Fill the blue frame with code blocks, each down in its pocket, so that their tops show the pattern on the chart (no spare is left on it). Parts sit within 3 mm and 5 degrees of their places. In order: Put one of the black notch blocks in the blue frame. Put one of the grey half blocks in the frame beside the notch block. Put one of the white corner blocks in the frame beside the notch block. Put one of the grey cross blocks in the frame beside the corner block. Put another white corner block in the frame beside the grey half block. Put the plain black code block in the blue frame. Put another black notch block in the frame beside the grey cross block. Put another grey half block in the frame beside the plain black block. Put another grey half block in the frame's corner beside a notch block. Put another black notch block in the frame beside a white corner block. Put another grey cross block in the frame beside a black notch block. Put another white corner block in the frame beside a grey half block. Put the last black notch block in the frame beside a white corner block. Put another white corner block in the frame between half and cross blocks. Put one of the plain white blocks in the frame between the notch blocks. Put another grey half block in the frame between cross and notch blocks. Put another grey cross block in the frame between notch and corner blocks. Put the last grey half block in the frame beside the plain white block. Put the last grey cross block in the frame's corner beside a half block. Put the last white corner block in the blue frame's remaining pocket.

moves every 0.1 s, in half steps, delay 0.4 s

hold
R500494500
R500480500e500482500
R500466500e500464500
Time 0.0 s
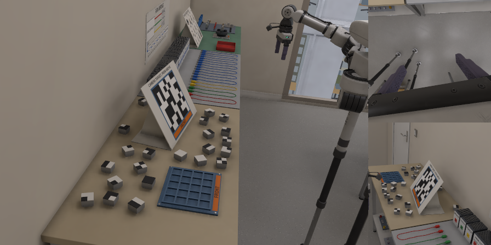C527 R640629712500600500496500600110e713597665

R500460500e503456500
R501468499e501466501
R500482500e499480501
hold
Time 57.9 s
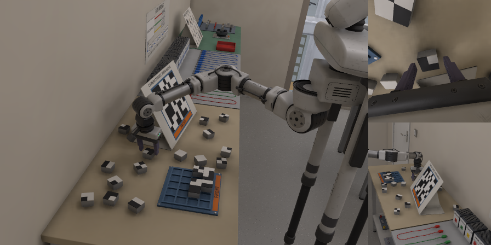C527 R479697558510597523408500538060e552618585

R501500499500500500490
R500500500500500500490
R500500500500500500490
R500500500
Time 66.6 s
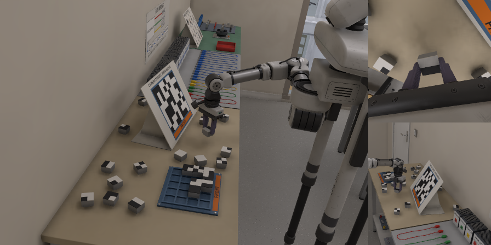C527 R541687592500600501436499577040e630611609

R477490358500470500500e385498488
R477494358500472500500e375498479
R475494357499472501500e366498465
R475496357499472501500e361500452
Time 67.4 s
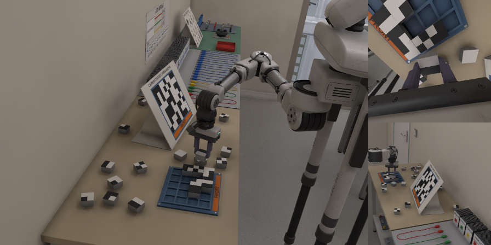C527 R530682534500600501411500545040e589607605

R479508379499476501500e403512410
R484512409499482501500e432510429
R488514440499488501500
R493510472499494501500
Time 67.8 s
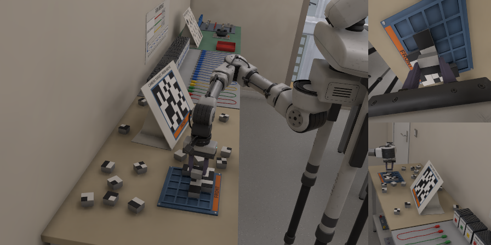C527 R525682504501600501404500526040e560609590

hold
R500500500
hold
R500502500
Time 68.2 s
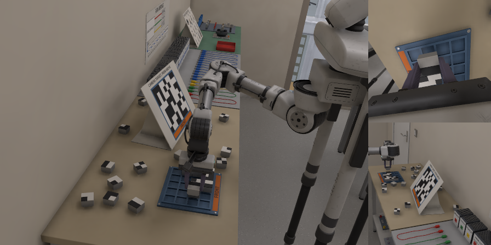C527 R522685487500600500401500515040e544611575

R501512501
R503524500501500499500
R501532499
R500534500
R500532503
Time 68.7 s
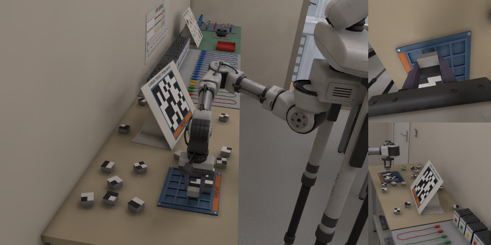C527 R522685487500600500401500515040e543611574

R500528503
R500520500
R500512500500500500515
R500506500
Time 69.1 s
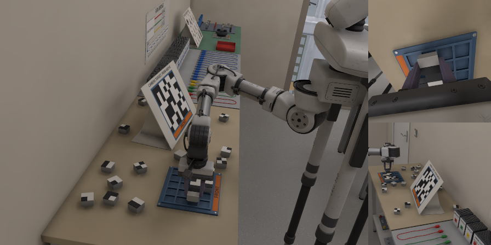C527 R522691487501600501401500515040e542615573

hold
hold
hold
hold
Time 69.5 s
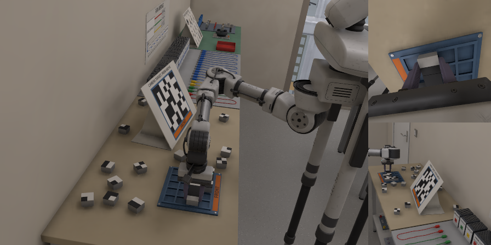C527 R522695487500600501401500515040e542617573

hold
hold
hold
hold
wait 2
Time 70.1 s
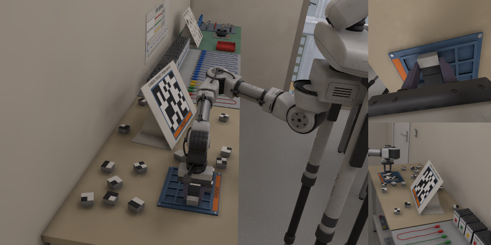C527 R522695487500600501401500515049e542617573

R499476501500502500505e503484503
R489454506500506500500e507470507
R454446523499526501500e515466514
R419456540500548500500
R396468553500560500500
R390478556500564500500
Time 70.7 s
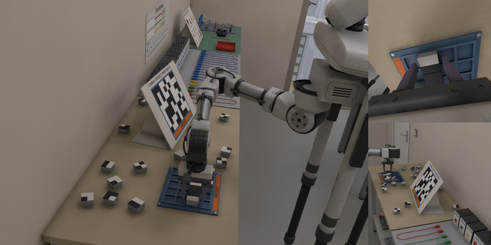C527 R522693487501600501401500516055e542617573

R387486556500564503500e500498500
R389490555501564501500e494496492
R387494556501564501500e488496483
R387498556499566501500e484506479
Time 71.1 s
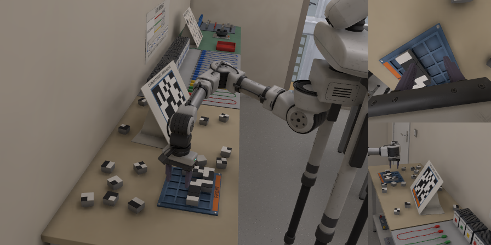C527 R505684496501600500412500547060e545612576

R387498556500566503500e479508472
R387502556500566503500e473512464
R387504556501564501500e467518453
R387508556500564503500e464518445
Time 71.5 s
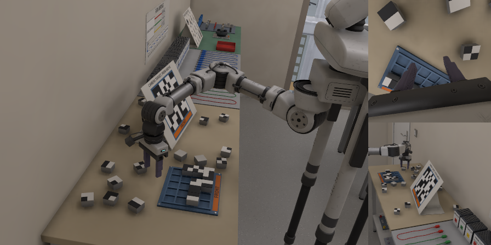C527 R483683508501600500442500581060e543612575

R394512552500560503500
R403512546500554503500
R428518534501540501500
R453518521501528501500
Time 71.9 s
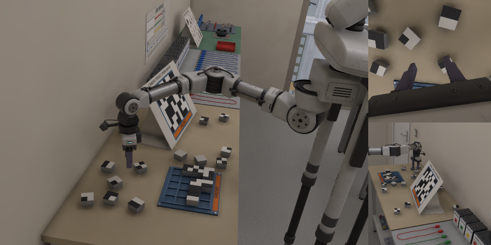C527 R460683520501600500484500599060e538614568

R478514509
R492504503
hold
R500500500501500501500
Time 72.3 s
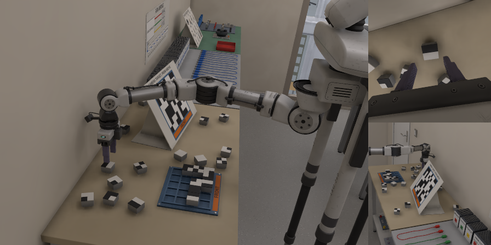C527 R443686529501600500519500598060e531620554

hold
hold
R500522500500502500500
R503544500
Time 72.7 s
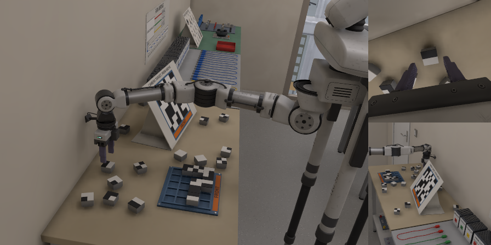C527 R442687530501600500522500597060e529621550

R503556500500502500500
R500548500500502500460e498518496
R500530500500500500460
R500512500500500500460
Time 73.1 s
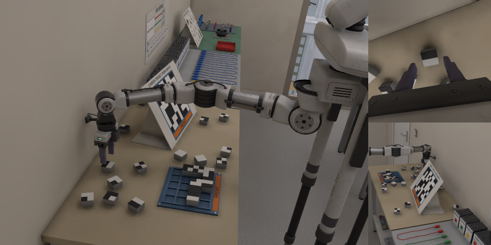C527 R442690530500600500523499597060e529622550

R500502500499500501460
R500502500500500500460
R500502500500500500500
hold
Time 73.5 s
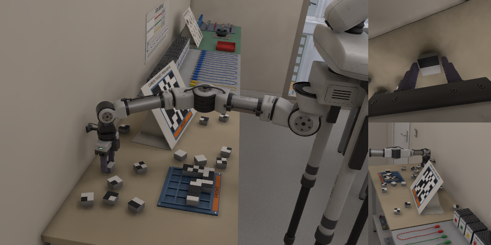C527 R442698530500600500524499597044e529626550

hold
hold
R500480500
R508456500
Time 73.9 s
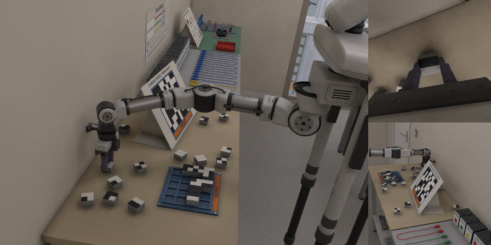C527 R442698530500600500524500597040e529626550

R540442501500498500500
R577444503e546446595
R605456505500496500500e559448610
R622468504500494497500e567454604
R629478503500494497500e571460594
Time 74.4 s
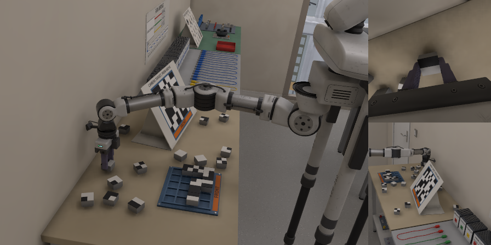C527 R442694530500600500524500597040e530624552

R632486503500494497500e572466581
R632490503e575468572
R633494504500496497500e574472564
R627502504500494497500e571476556
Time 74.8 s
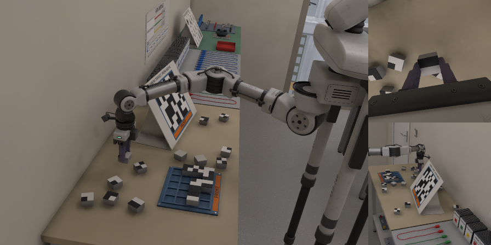C527 R461685530499600501521500598040e541614572

R618508503e565484547
R592514501500496497500e548494534
R562518501e530498520
R533514500e515504511
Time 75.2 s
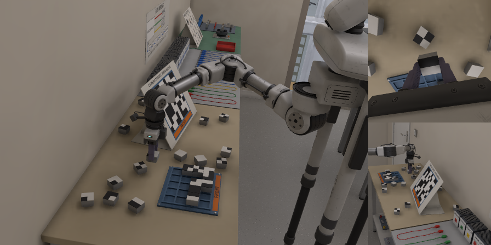C527 R487682530499600501518500598040e557607587

Re506504505
hold
hold
R499512501499498499500e496502502
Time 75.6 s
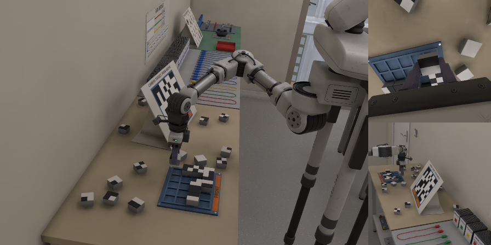C527 R506684531499600501515499599040e567605594

R496524504
R497532503
R499534501
R501530501
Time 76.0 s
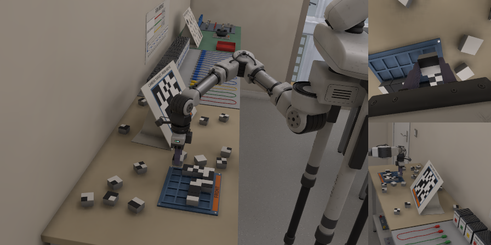C527 R508685531500600500515500599040e568605595

R501526501
R503520500
R500512500500500500515
hold
